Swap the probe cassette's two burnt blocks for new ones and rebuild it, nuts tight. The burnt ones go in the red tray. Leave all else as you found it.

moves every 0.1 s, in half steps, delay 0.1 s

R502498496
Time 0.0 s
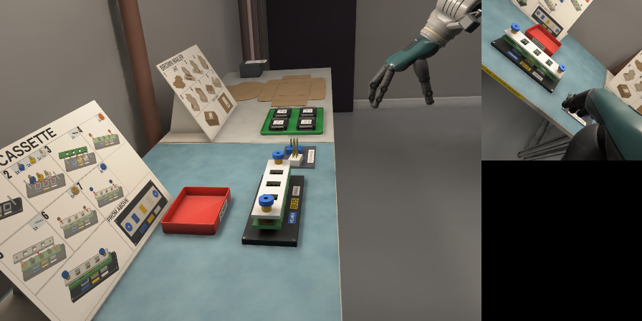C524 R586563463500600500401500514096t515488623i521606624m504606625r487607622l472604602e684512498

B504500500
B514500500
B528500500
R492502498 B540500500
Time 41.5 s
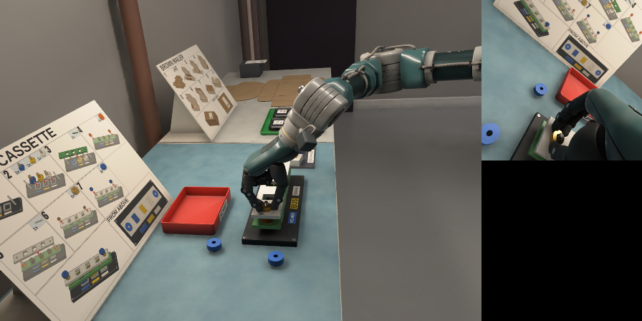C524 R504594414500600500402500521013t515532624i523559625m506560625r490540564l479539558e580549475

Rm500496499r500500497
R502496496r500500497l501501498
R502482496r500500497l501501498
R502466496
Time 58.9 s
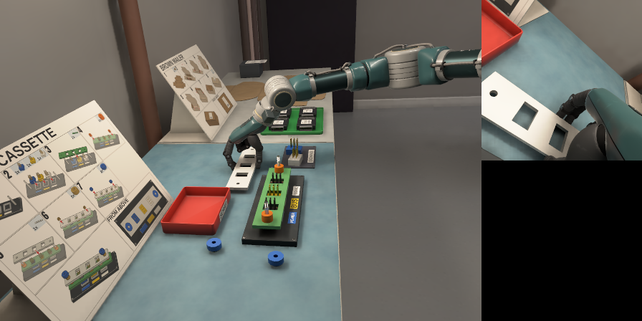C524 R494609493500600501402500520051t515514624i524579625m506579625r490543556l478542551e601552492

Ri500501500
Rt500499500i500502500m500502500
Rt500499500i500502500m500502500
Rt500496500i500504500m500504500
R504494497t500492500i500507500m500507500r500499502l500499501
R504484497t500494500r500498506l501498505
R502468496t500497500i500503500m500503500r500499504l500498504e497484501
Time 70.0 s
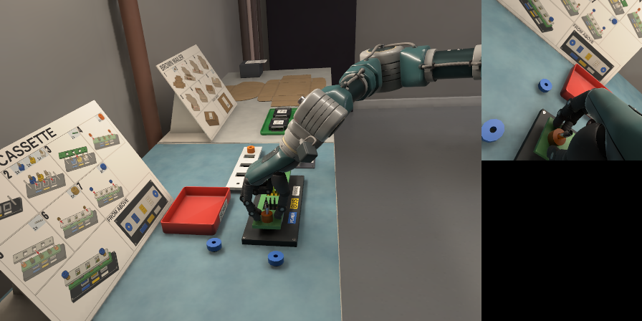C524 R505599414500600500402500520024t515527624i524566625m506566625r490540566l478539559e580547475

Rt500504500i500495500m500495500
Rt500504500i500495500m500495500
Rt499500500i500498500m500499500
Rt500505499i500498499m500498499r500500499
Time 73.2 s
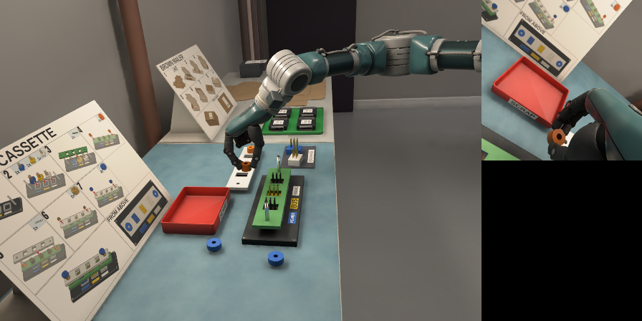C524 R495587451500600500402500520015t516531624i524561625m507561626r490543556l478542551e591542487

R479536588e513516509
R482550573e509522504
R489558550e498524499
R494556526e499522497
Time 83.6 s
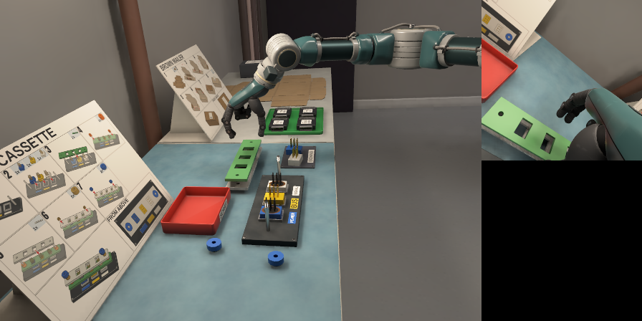C524 R498582485500600500402500520059t515509624i524583625m506584626r490540566l478539560e603540495

R550500404t501500500i500499500m500499500r500500501l501500500
R550502404t500506500i500496500m500496500r500501500l500500499
R548506408500502500500t500499500i500501500m500500501r500500501l500500501
R542528425i500501500m500501500l500500501
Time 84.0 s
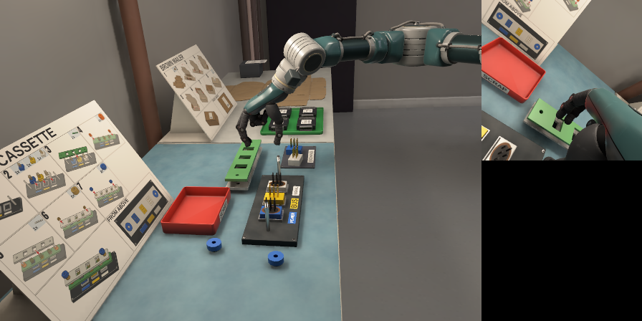C524 R507582465500600500402500520054t515512624i524581625m506581625r490540566l479539559e606540497

R525564454t500498500l501500500e500516500
R509586482
R503586495
R502568496
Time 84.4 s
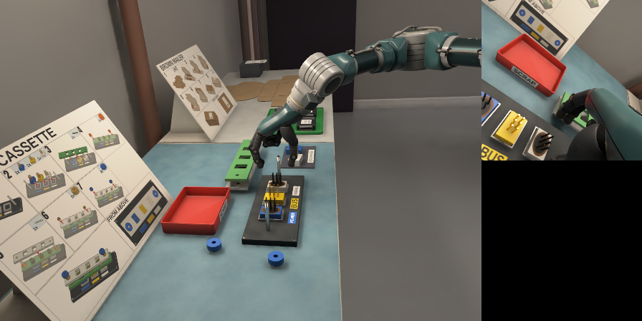C524 R513593455500600500402500521055t515512624i524582625m506582625r490540566l479539560e606543497

R504546497
R504526497t500505500i500495500m500495500
R501512498
Rt500505500i500495500m500495500
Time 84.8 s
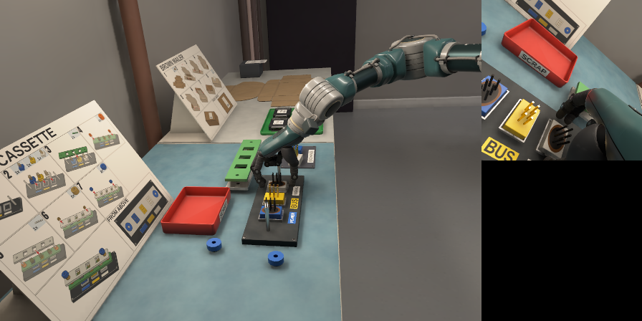C524 R513604455500600500402500521053t515513625i524581625m506581626r490540566l479539560e606547496

R501500498t500504500i500495500m500495500
Rt500504500i500495500m500495500
Rt500504500i500495500m500495500
Rt500503499i500499499m500498499
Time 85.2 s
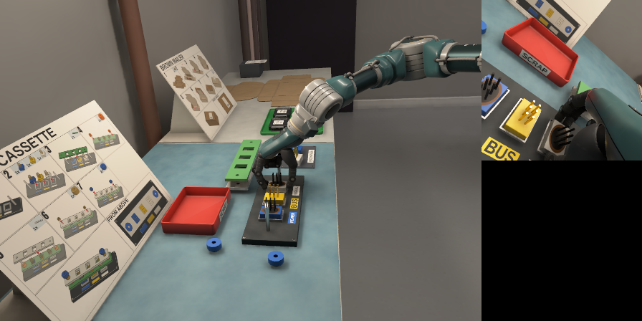C524 R513605455500600500402500521041t515518625i524574626m506574626r490540566l479539560e606548496

Rt500509498i499496499m500496498r500501498l500500498
Rt501516497i499493499m500493498r500500497l500500497
Rt501517497i499492499m500492498
Rt501517497i499491499m500491498r500500497l501500497
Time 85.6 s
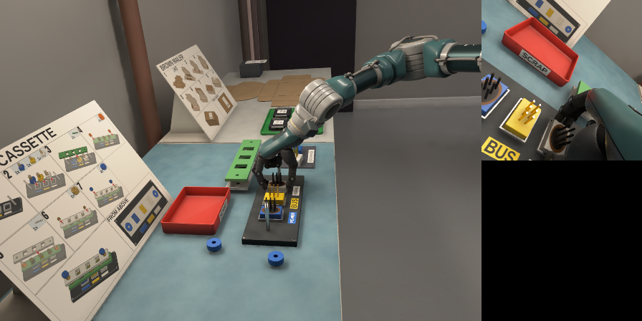C524 R513605455500600500402500521039t515519624i524574625m506574625r491540564l479539557e606548496

R502492496r500500497
R502478496i499491498l500500498
R502462496r499500497l500500498
R503448499
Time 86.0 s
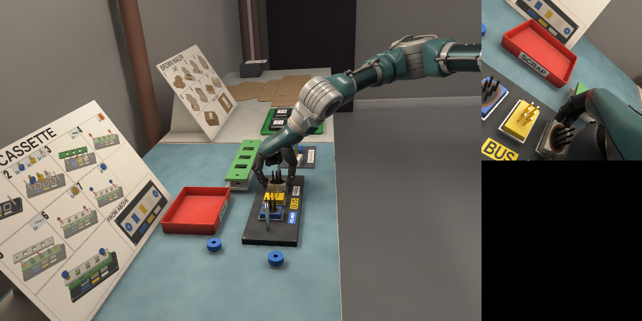C524 R513602455500600500402500521039t515519624i523573625m507573625r491540561l479539555e606547496

R503440499r500501497l500501498
R501438498
R485444495e486478493
R454464489r499501499l500501499e463482480
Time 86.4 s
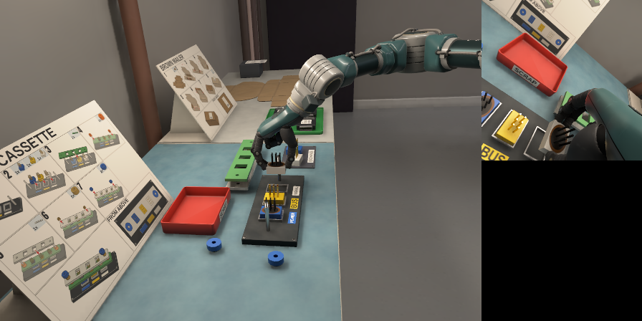C524 R512591455500600500402500521039t515519624i523573625m507573625r491541558l479540552e606544497

R424482483
R407496481
R401496480r500501499l500501499
R401498478
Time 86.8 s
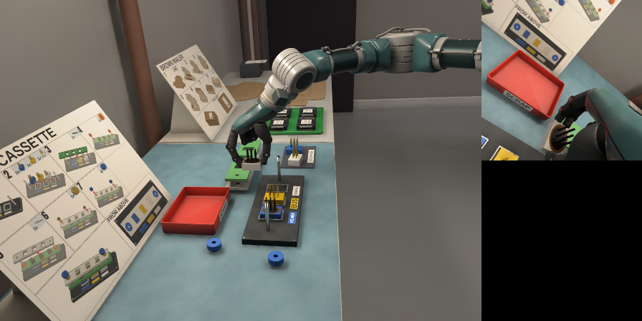C524 R496587452501600500402501521039t515519624i523573625m507573625r490541557l478541552e595541490

R403502479
R403510479e429504418
R413526482e438510418
R431542486e451516427
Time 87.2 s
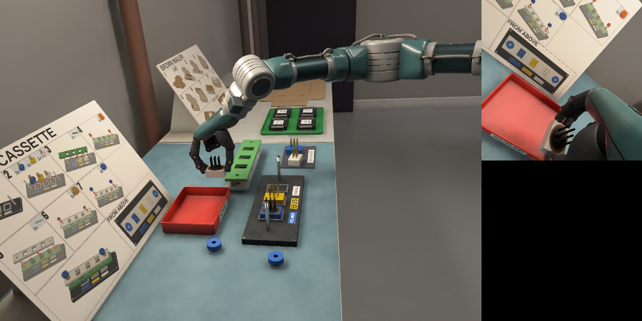C524 R475588448501600500402501521039t515519624i523573625m507573625r490542556l478542551e579542475

R457550492
R479540497
R496528498
R501512498
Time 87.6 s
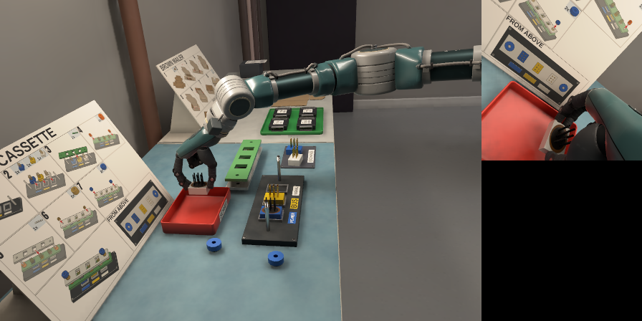C524 R467598447501600500402501521039t515519624i523573625m507573625r490542556l478542551e572545464

hold
hold
hold
R504510497
R503522499
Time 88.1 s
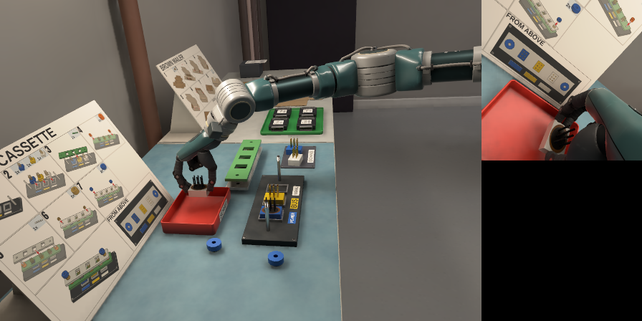C524 R467599447500600500402500521039t515519624i523573625m507573625r490542556l478542551e572546463

R501534498
R501536498
R504530497
R504520497
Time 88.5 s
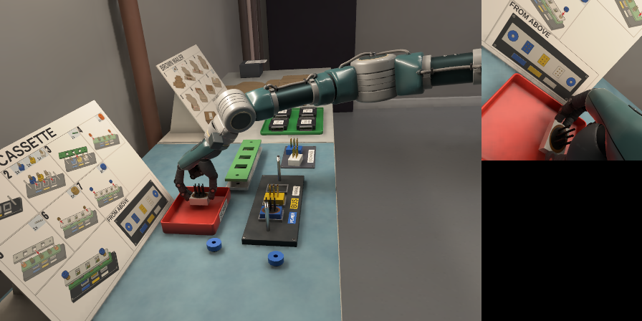C524 R467605447500600500402500521039t515519624i523573625m507573625r490542556l478542551e572550462

R504508497
Rt502518497i500492499r500501499
hold
hold
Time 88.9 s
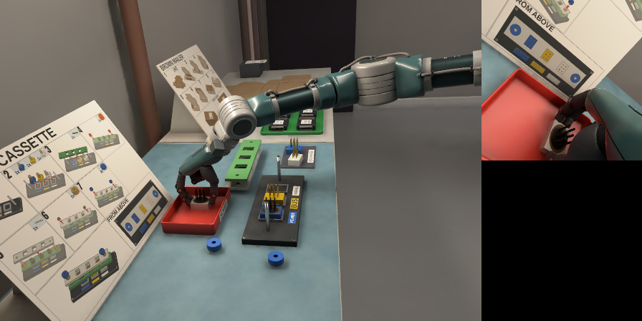C524 R467607447500600500402500521039t515519624i524573625m507573625r490543556l478542551e572551462

Rt501509499i499496499m499495499
R501500498t499500500i499500500m500499500
Rt500499500i500501500m500501500
Rt500499500i500502500m500502500
Rt500499500i500503500m500503500
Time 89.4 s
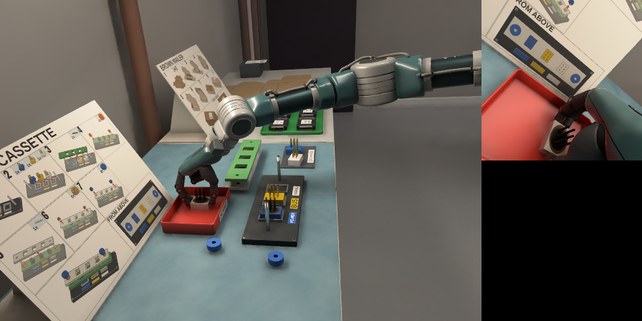C524 R466607447500600500402500521042t515517625i524574625m507574625r490543556l478542551e572551462

Rt500498500i500503500m500503500
Rt500494500i500506500m500506500r500499502l500499503
R504496497t500495500r500498506
Rr500499505l501498506
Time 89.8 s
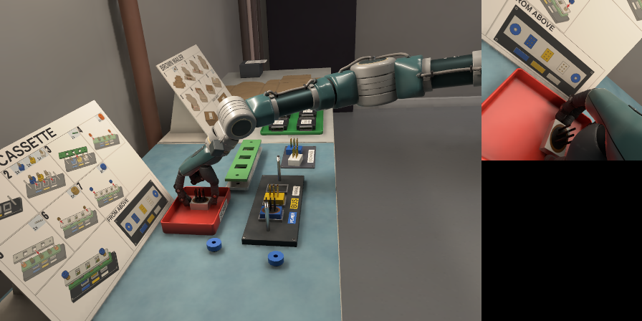C524 R467608447500600500402500521051t515513625i524580625m506580626r490542557l478541552e572551462

R504494497500498500500r500499503l500499503
R504484497m500501500r500498503l500500503
R504472497r500498503l500500502
R504456497r500499503
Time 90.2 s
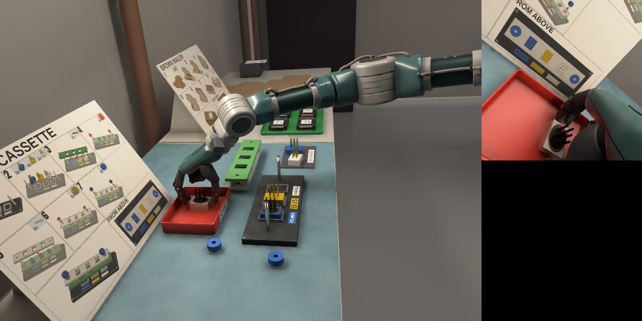C524 R467606447500600500402500520055t515511625i524581625m506582625r490540563l478540557e572551462

R501444498l501500501
R501438498r500501501l501500501
R512444504500496500500r500501501e503474513
R537462525500478500500r500501501l500499501e531486551
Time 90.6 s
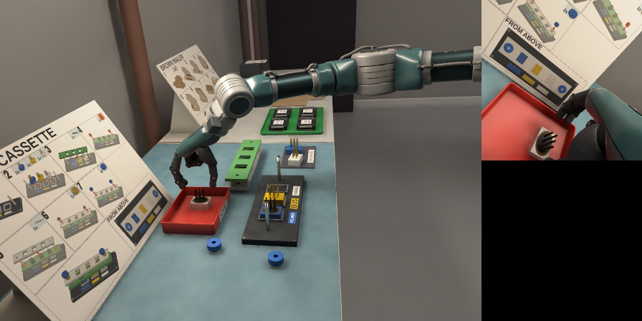C524 R467595447500600500402500520055t515511625i524581625m506582625r490540565l479540558e572546463

R563478549500462500500e556500581
R580492564498452499500e569510590
R584496566498446499500e574514581
R586498565500444500500e574512572
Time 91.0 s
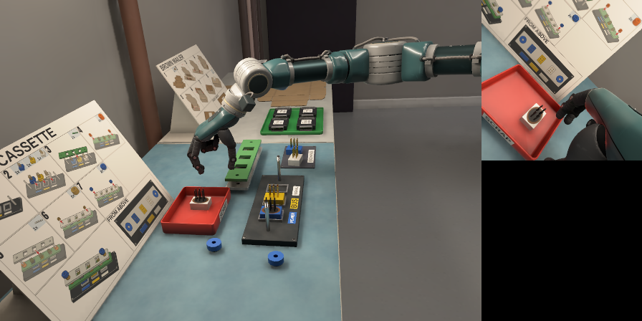C524 R480591458500600500400500493055t515511625i524581625m506582625r490540566l478539559e582545478

R586498565500442500500
R588500566498442499500
R587500567498444499500
R587500567498444499500
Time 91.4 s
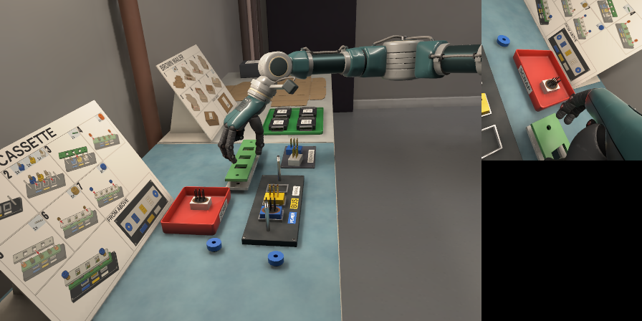C524 R497591471500600500411500454055t515511625i524581625m506582625r490540566l478539559e598547491

R587500567499444497500
R587500567501444498500
R585502567500444500500
R584508566498446499500
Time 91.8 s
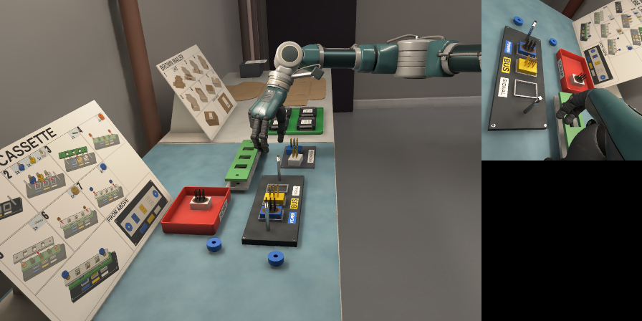C524 R515591485500600501435500424055t515511625i524581625m506582625r490540566l478539559e608548497

R575516557499452497500
R554526540499464497500
R533530523501478498500
R518522509501490498500
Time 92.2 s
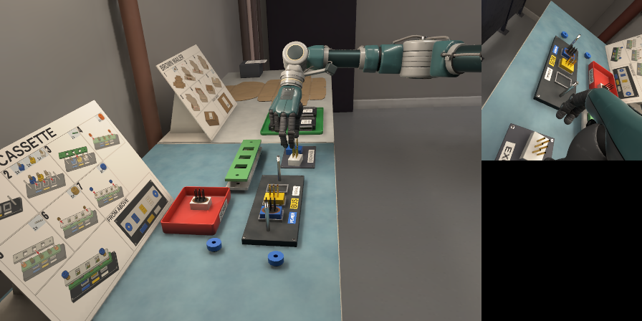C524 R528595496500600500461500408055t515511625i524581625m506582625r490540566l478539559e613549499

R508512502
R503502499500500500500
R501500498
hold
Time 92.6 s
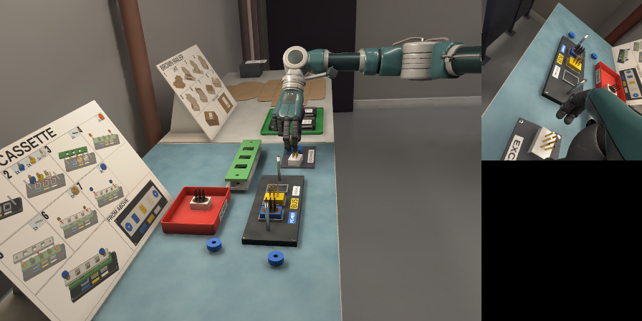C524 R529597497500600500463500407055t515511625i524581625m506582625r490540566l478539559e613550499

hold
R504510497e496496500
R504524497
R503532499
R503536499
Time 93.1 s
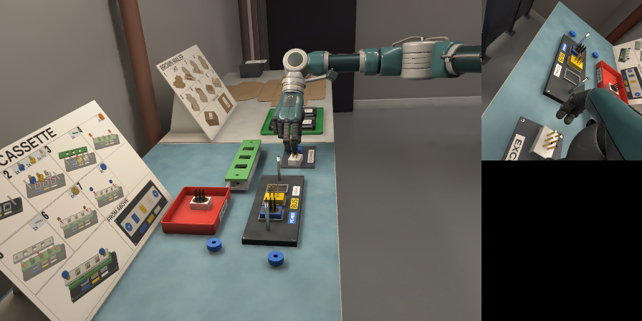C524 R529599497500600500463500407055t515511625i524581625m506582625r490540566l478539559e613550499

R503530499
R504524497t500502500i500497500m500497500
R502514496t500505500i500495500m500495500
Ri500495500m500495500
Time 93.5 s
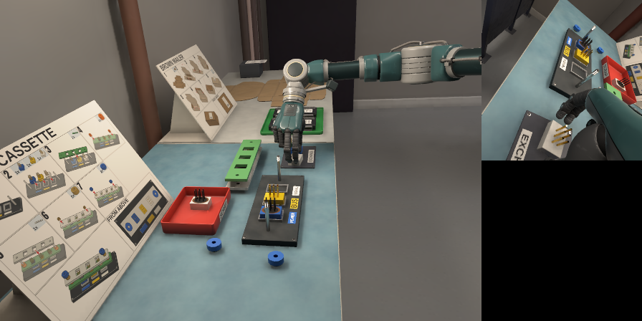C524 R530606497500600500463500407054t515512625i524581625m506581626r490540566l478539559e613552499

Rt500504500i500495500m500495500
Rt500504500i500495500m500495500
Rt500504500i500495500m500495500
Rt500500499i500495500m500494500
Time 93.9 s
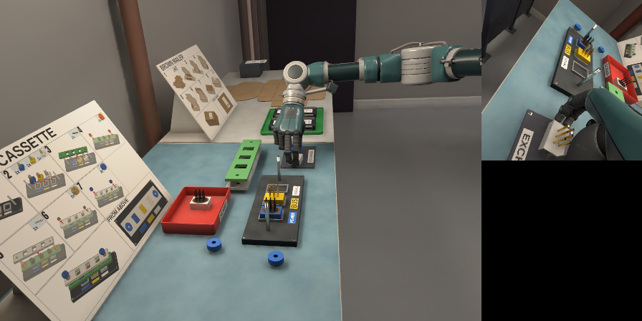C524 R529607497500600500463500407043t515517625i524574625m506574626r490540566l478539559e613553499

Rt500506499i500498500m500497499
Rt501514498i499496499m500496498r500500497l501501498
Rt501521496i499494498m500494497
Rt501518496i499493498r500500497l501500497
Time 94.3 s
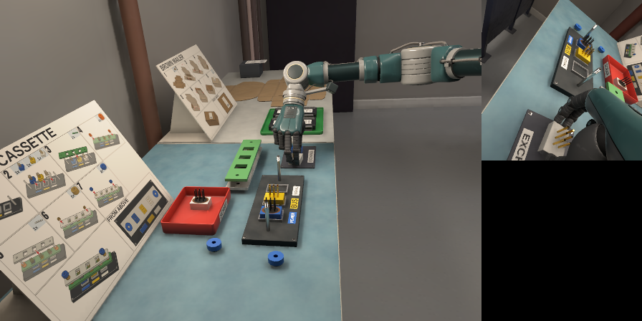C524 R529607497500600500463500407040t515517624i524572626m507572625r490540565l479539559e613553499

R503496499t501518496i499490498m499490497r500500497l500500498
R503480499t501517497r500500497l500500498
R502456496r500500497l500500498
R502430496
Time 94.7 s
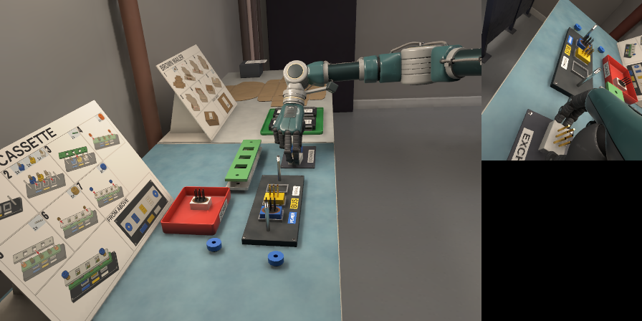C524 R530606497500600500463500407039t515519624i523573625m506573625r490540561l479540556e613552499

R502412496m500491498r500501497l500501498
R500398496500504500500
R498398486500510500500l500501498
R488430461500534500500i499491498r499501498l500501498e520478510
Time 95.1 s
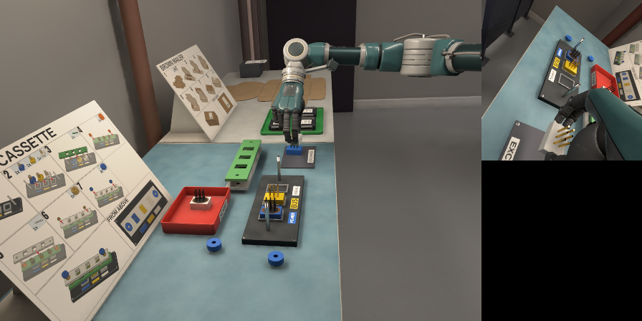C524 R529589497500600500462500407039t515518624i523572625m506572625r490541558l479541553e613547500

R478468436500560500500e537486516
R474492422500572500500
R471498419500574500500r500502499
R470500416500576500500
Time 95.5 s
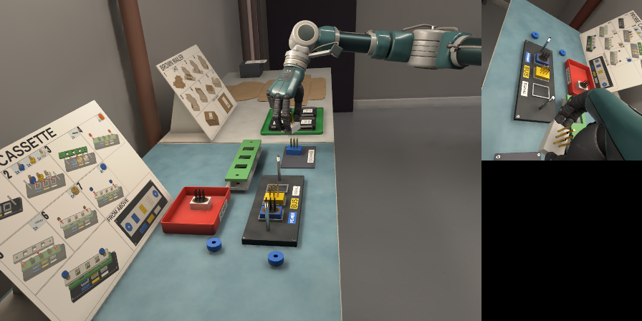C524 R525580486500600500432500426039t515518624i523572625m506572625r490542556l478542551e619544502

R472500417502576501500
R472500417501574503500
R471500419499574502500
R471502419499576502500e443498476
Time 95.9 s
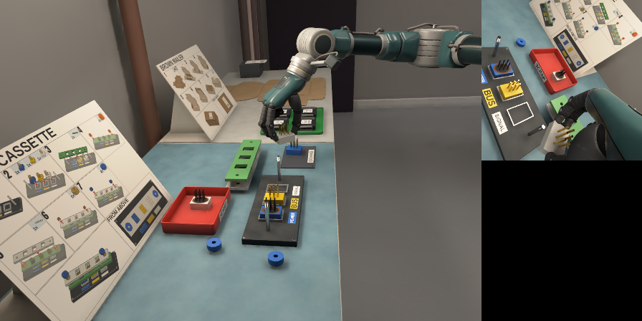C524 R519580470501600501404501471039t515518624i523572625m506572625r490543555l478542551e618543502

R473510424499572502500e431500468
R480544446501550503500e450512475
R491582473502526501500e476528486
R501588494
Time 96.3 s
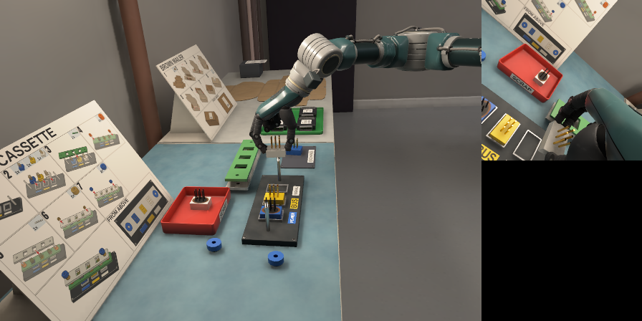C524 R512584455500600500401500517039t515518624i523572625m506572625r490543555l478542551e606544497

R504572497
R504550497
R503534495
R502516496
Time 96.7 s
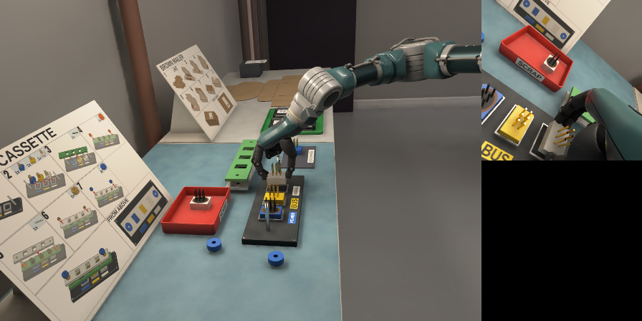C524 R512600455500600500402500521039t515518624i523572625m506572625r490543555l478542551e606549496

hold
hold
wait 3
R501500498
R501504498
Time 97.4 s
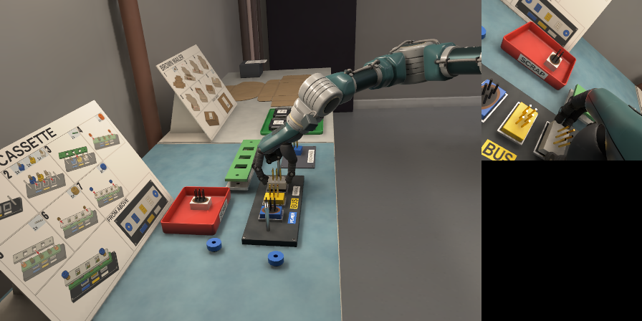C524 R512602455500600500402500521039t515518624i523572625m506572625r490543555l478542551e606550496

R503508499
R504510497
R504510497
R502508496
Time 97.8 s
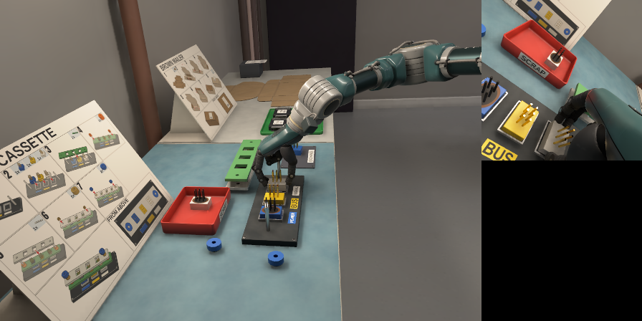C524 R512603455500600500402500521039t515518624i523572625m506572625r490543555l478542551e606551496

hold
hold
hold
Rt501512498i500494499m500494498
